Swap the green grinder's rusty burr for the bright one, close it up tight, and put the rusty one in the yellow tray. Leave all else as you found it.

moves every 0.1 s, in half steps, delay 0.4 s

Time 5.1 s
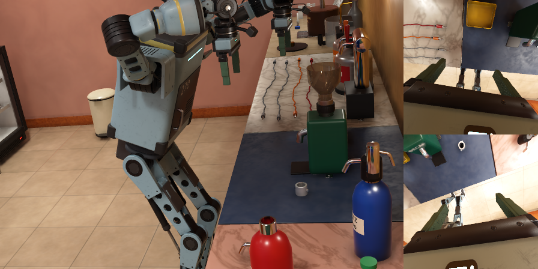C523 R503633645500600500470500405110e428588632 L560645749500600499470499405110e548611822

hold
L497500516
L490500539e493488542
L483500566e486484569
L479498586e481494586
L477500591e482508589
L478502589e480514584
L481498574e478508571
L484502556
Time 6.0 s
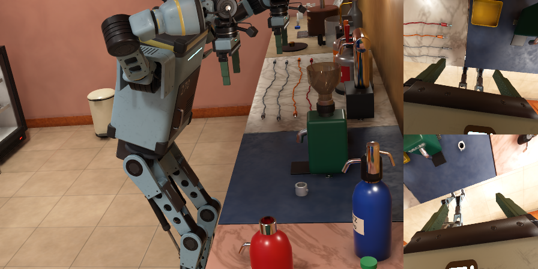C523 R503633644501600500470500405110e428588632 L557645759500600499470499405110e546609831

L492498533
L498500514
hold
hold
hold
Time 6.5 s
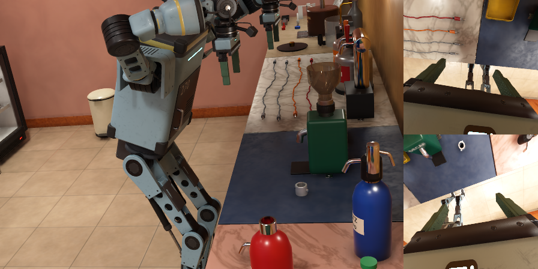C523 R503633645500600500470500405110e428588632 L552645779500600499470499405110e541612851

B500499500
B502495501
B504490503
B506486505
B507481506
B508477506
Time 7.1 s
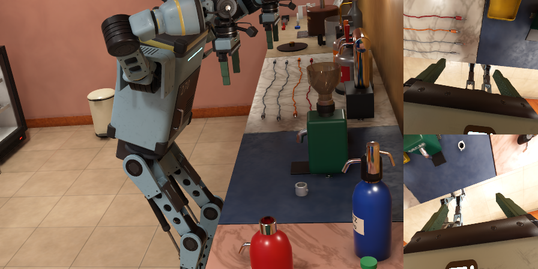C523 R503633644500600500470500405110e428588632 L552645780500600499470499405110e540612853

B510474507
B512471509
B513468510
B513465510
B514464511
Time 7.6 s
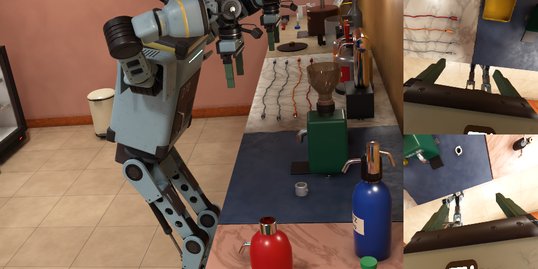C523 R506633635500600500472500404110e431588623 L552645771500600499472499404110e539612846

B514463511
B514463511
B514463511
B514464511
B513466510
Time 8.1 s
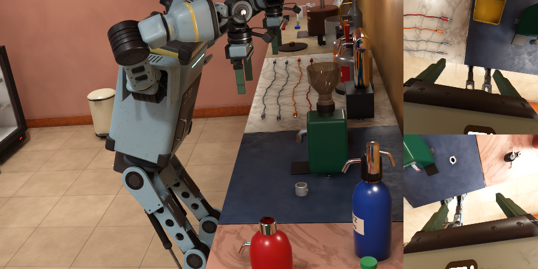C523 R512633618500600500476500403110e438588604 L553645756500600499475499403110e537612830

B513468509
B512470509
B510473508
B508477507
B507481505
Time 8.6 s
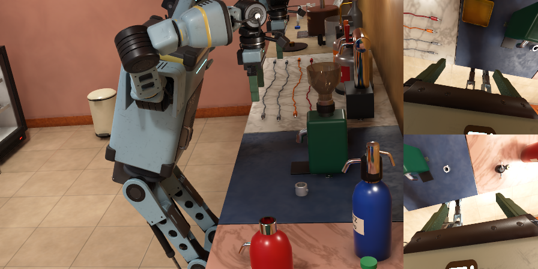C523 R519633600500600500479500402110e445588583 L555645739500600499479499402110e536612813

B506486504
B504490503
hold
hold
hold
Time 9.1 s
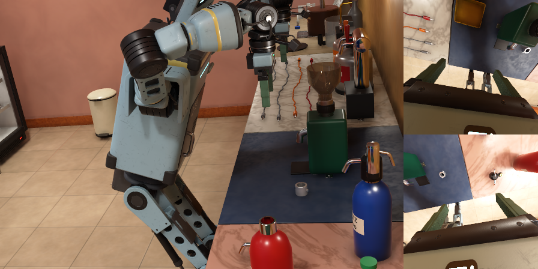C523 R524633588500600500482500402110e451588568 L556645729500600499482499402110e535612801

hold
hold
hold
hold
hold
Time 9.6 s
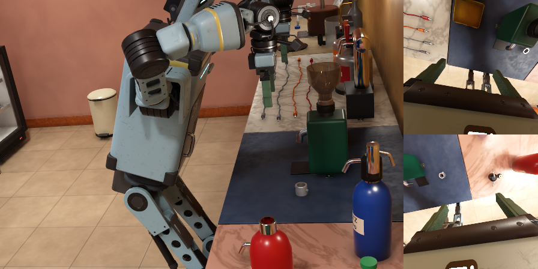C523 R525633588500600500482500402110e453588566 L556645728500600499482499402110e535612799

hold
R499500497
R498500493501504498500
R493502489501508498500
R488502484503512497500
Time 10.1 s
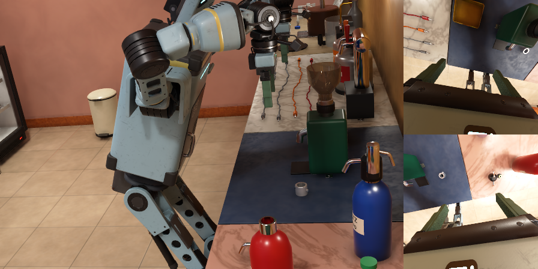C523 R525633587500600500482500402110e453588566 L556645728500600499482499402110e535612799

R486502479503516497500
R485504474504518495500
R482506471504522493500e467522485
R478510470506524494500e463526484
R478514470508526494500e462534482
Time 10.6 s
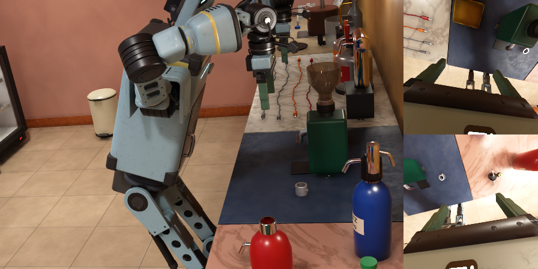C523 R523633585502600502476502403110e450589564 L556645728500600499482499402110e535612799

R478518470511528493500e463544478
R479522472513530493500e466550476
R482526477514530494500e469556478
R486532485514530494500e474562477
R492534491516528495500e482566477
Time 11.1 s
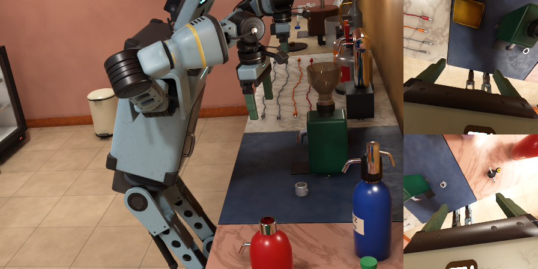C523 R518636577509599507455510411110e441597560 L556645728500600499482499402110e535612799

R498534499518526495500
R506540508518524495500
R513536519518522497500e505572483
R518534529520520498500e519572485
R525532539518516497500e530572486
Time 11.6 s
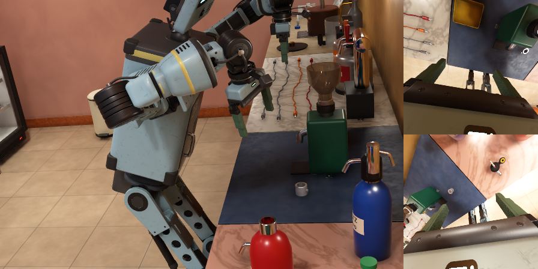C523 R515644573518597518434525429110e433613553 L556645728500600499482499402110e535612799

R531526548515512499500e542568488
R535522555515510499500e551560493
R539514563513508498500e558552497
R537510568511506499500e565542502
R536500572509504499500e568530505
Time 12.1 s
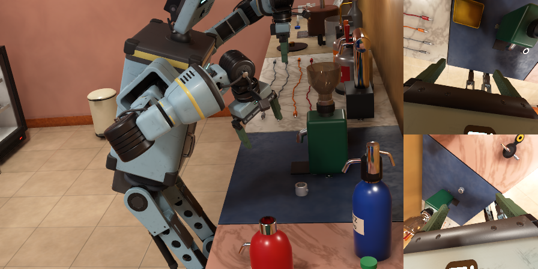C523 R520653580525592530424538447110e436633549 L556645727500600499482499402110e535612799

R535498574506502500500e570522505
R533494575504500499500e571516508
R529486574e568506511
R523486572501498498500e565498514
R518488569499498497500e560496515
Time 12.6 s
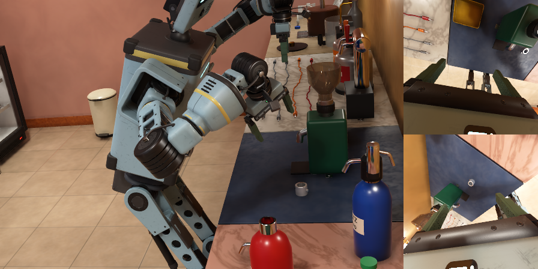C523 R530656598528589537421543456110e452646548 L556645727500600499482499402110e535612799

R515488566497498497500e558490516
R513486559497500497500e551484516
R509486551497500497500e545482516
R504488545495500496500e539482517
R502490539e533484515
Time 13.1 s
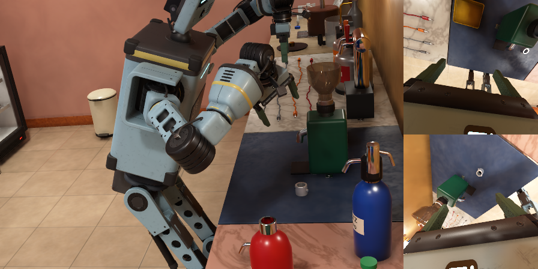C523 R536653618529588537423544455110e472647552 L556645728500600499482499402110e535612799

R502490532497498497500e525484512
R503498524496498499500e522488511
R501494517e515488507
R501498511
R499500504501500498500
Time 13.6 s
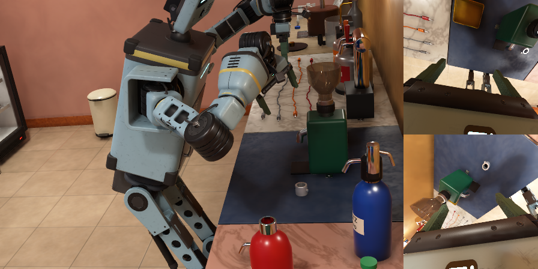C523 R538649630531589534424544453110e484642556 L556645728500600499482499402110e535612799

R500498500
hold
hold
R516506497493514508500 L507508490494506492500
R534512492486532517500 L514518475486514483500
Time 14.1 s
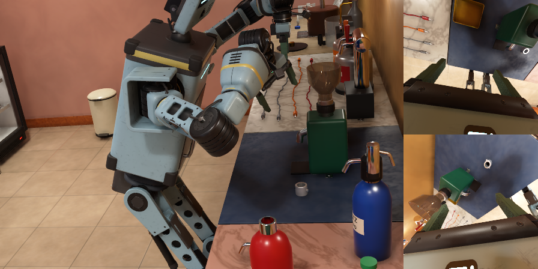C523 R538649633532589533425545452110e487640558 L556645728500600499482499402110e535612799

R550516489481550526500 L520526464477520474500
R556518488481562532470e562450549 L524530457469526467460
R556518490482568538500e550424547 L528530452464532461500
R549514490486568538500e539416548 L528530446460536456500
R537510491492556531500e525430539 L526530443458536453500
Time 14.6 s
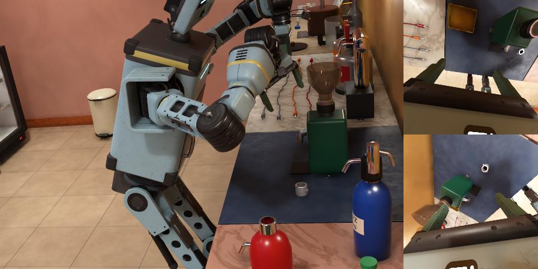C523 R543650632529593522414535463110e492639561 L558647724509599492475495403110e535614799

R525506493497540522500e516448530 L524528443458536453500
R513504498498520512500e509474518 L521526440458536453500
R504502499499506504500 L521524442456536453500
L519522445456536453500
L516522449458536453500
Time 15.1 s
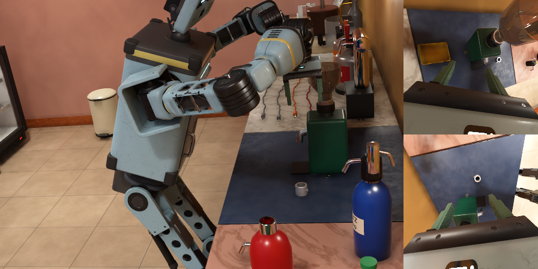C523 R556654629503600500401503515080e504622573 L566655710537581454443480420070e532625809

L512518456461534456500
R500500500 L509514465466530462500
L508512475472522470500
L505508483479516479500
L503504490489508488500
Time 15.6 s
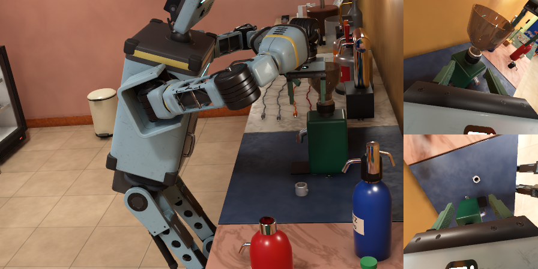C523 R557654629500600499402500521080e505618575 L572662696542538417414488451070e528643815

hold
hold
hold
hold
L509502478492502498500
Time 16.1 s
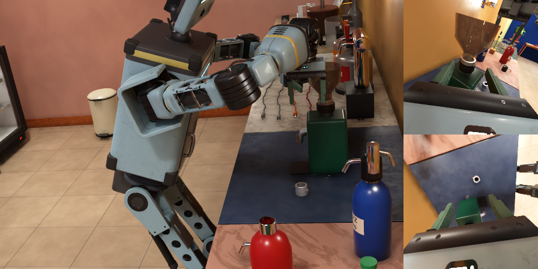C523 R557654629500600499402500521080e505618575 L573664691533514407406500467070e527652814

L519506454485502495500
L528510438482500496500
L533508431484500497500
L527504435490500497500
L522502444
L516502455
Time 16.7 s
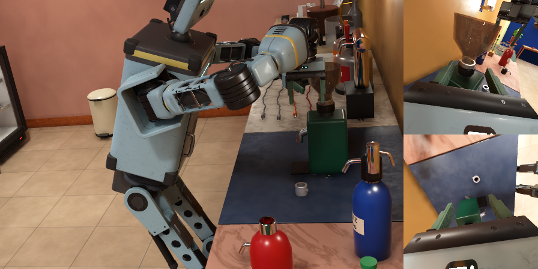C523 R557654629500600499402500521080e505618575 L575665686532508406405500467070e530659809

L512502464
L509500480
hold
hold
L497500501500500500496
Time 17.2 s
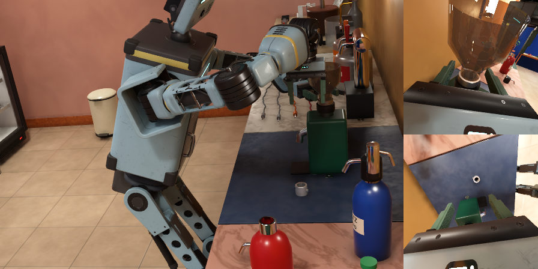C523 R557654629500600499402500521080e505618575 L582666670532501405405499468070e537670794

L500500500
L500500500500500500496
L500500500
L500500500500500500496
hold
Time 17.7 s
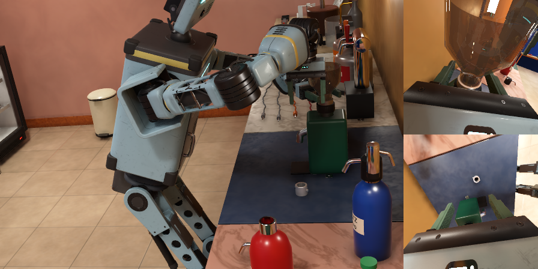C523 R557654629500600499402500520080e505618575 L583666667533501405405499467066e538671791

L500500500500500500496
hold
L500500500500500500496
hold
L500500500500500500496
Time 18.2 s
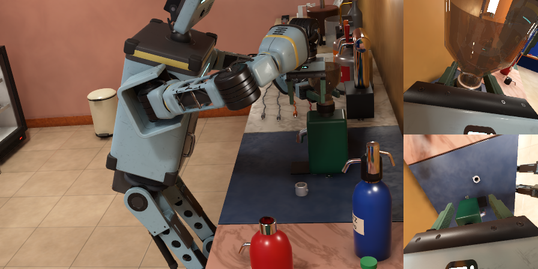C523 R557654629500600499402500521080e505618575 L583666667533501405405499467058e538671791

hold
L500500500500500500496
hold
L500500500500500500496
hold
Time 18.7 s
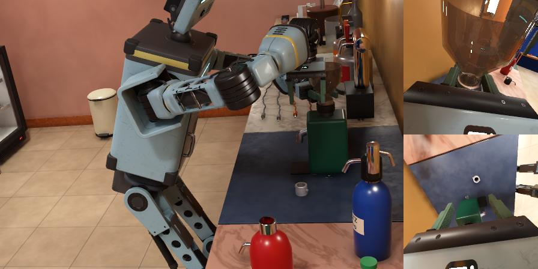C523 R557654629500600499402500521080e505618575 L583666667533501405405499467046e538671791

L500500500500500500496
hold
L500500500500500500505
L500496500
R500500500500502500500 L500482500
Re494490498 L499464502
R500500500500504500500e492480499 L495454515
R501500504500506500500e494484500 L490456532
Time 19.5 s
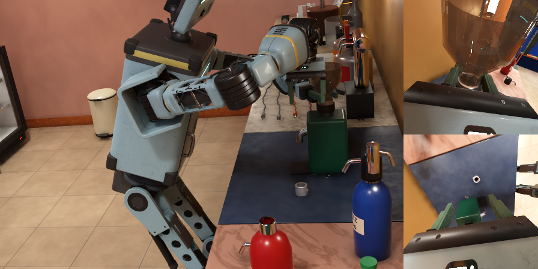C523 R557654629500600499402500521080e505618575 L583666667533501405405499467044e538671791

R510504522500506500500e508490513 L479474558
R523506541500506500500 L473490579
R535510561500506500500 L469498591
R541514576500506500500 L469500591
R544516579500506500500 L470500589
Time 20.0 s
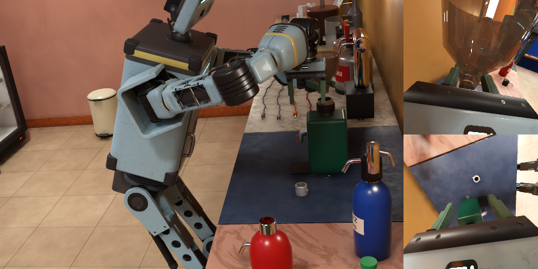C523 R557654630500600500403500524080e504616575 L581657672533501405406499467044e538665795

R546516580501506498500 L470500589
R545518582501508498500 L469500585
R544518581500508500500 L471500579
R543518577500506500500e531506581 L478500562
R539516569501504498500e526504577 L485500541
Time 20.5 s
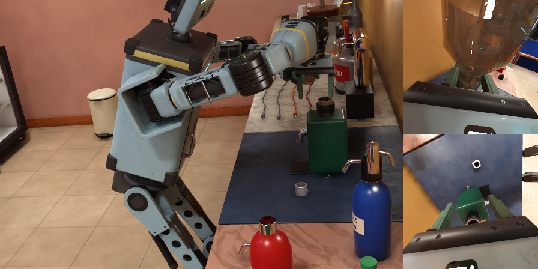C523 R567657648499600499405500530080e515615590 L573656696533501406406500467044e525656816

R531512556501504498500e516504562 L493500521
R521510538 L498500506499500502500
R513504519
hold
hold
